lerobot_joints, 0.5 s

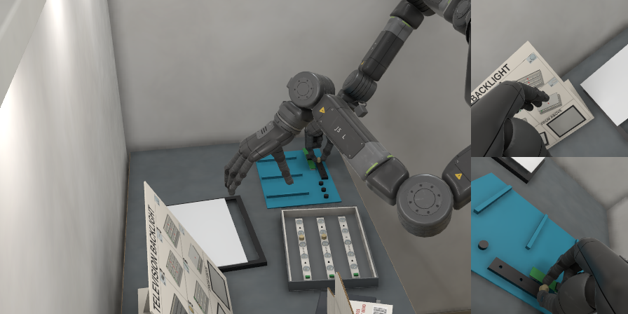R joints 32 87 -80 108 8 -21 82, 341 -442 831, 4 1 -100, 100 1 4, 0, tips 15 36 124, 16 58 125, 6 44 69, -10 40 60, -21 40 55. L joints 58 15 -47 94 26 -97 47, 553 63 1053, 0 0 -100, -100 0 0, 96, tips 15 12 123, 21 -106 124, 4 -106 125, -13 -107 122, -28 -104 102. Torso joints 384. Base. Camera 685 1439 1827, -5 -89 -46, -99 9 -5
{"right_j1.pos": 32.5, "right_j2.pos": 87.1, "right_j3.pos": -80.2, "right_j4.pos": 108.4, "right_j5.pos": 8.0, "right_j6.pos": -20.9, "right_j7.pos": 81.7, "right_grip.pos": 0, "right_thumb_x.pos": 15.4, "right_thumb_y.pos": 35.8, "right_thumb_z.pos": 124.1, "right_index_x.pos": 16.1, "right_index_y.pos": 58.4, "right_index_z.pos": 125.1, "right_middle_x.pos": 6.2, "right_middle_y.pos": 44.2, "right_middle_z.pos": 68.8, "right_ring_x.pos": -9.6, "right_ring_y.pos": 40.2, "right_ring_z.pos": 60.5, "right_little_x.pos": -21.2, "right_little_y.pos": 40.2, "right_little_z.pos": 55.2, "left_j1.pos": 57.9, "left_j2.pos": 15.2, "left_j3.pos": -47.2, "left_j4.pos": 93.6, "left_j5.pos": 25.5, "left_j6.pos": -96.9, "left_j7.pos": 46.8, "left_grip.pos": 100, "left_thumb_x.pos": 15.1, "left_thumb_y.pos": 12.0, "left_thumb_z.pos": 123.1, "left_index_x.pos": 21.1, "left_index_y.pos": -105.6, "left_index_z.pos": 124.2, "left_middle_x.pos": 4.0, "left_middle_y.pos": -106.2, "left_middle_z.pos": 125.3, "left_ring_x.pos": -12.5, "left_ring_y.pos": -106.9, "left_ring_z.pos": 121.5, "left_little_x.pos": -28.1, "left_little_y.pos": -104.4, "left_little_z.pos": 102.2, "t1.pos": 383.7, "forward.pos": 0.0, "left.pos": 0.0, "turn_left.pos": 0.0}

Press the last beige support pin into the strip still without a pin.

{"right_j1.pos": 34.7, "right_j2.pos": 90.1, "right_j3.pos": -78.2, "right_j4.pos": 115.8, "right_j5.pos": 16.1, "right_j6.pos": -26.4, "right_j7.pos": 75.3, "right_grip.pos": 1, "right_thumb_x.pos": 16.2, "right_thumb_y.pos": 42.7, "right_thumb_z.pos": 122.0, "right_index_x.pos": 16.9, "right_index_y.pos": 52.3, "right_index_z.pos": 123.1, "right_middle_x.pos": 6.2, "right_middle_y.pos": 44.2, "right_middle_z.pos": 65.3, "right_ring_x.pos": -10.1, "right_ring_y.pos": 41.5, "right_ring_z.pos": 57.7, "right_little_x.pos": -21.4, "right_little_y.pos": 41.2, "right_little_z.pos": 52.4, "left_j1.pos": 57.9, "left_j2.pos": 15.2, "left_j3.pos": -47.2, "left_j4.pos": 93.6, "left_j5.pos": 25.6, "left_j6.pos": -96.8, "left_j7.pos": 46.8, "left_grip.pos": 100, "left_thumb_x.pos": 15.0, "left_thumb_y.pos": 12.0, "left_thumb_z.pos": 123.1, "left_index_x.pos": 21.1, "left_index_y.pos": -105.6, "left_index_z.pos": 124.2, "left_middle_x.pos": 4.0, "left_middle_y.pos": -106.2, "left_middle_z.pos": 125.3, "left_ring_x.pos": -12.6, "left_ring_y.pos": -106.9, "left_ring_z.pos": 121.5, "left_little_x.pos": -28.2, "left_little_y.pos": -104.3, "left_little_z.pos": 102.2, "t1.pos": 383.7, "forward.pos": 0.0, "left.pos": 0.0, "turn_left.pos": 0.0}
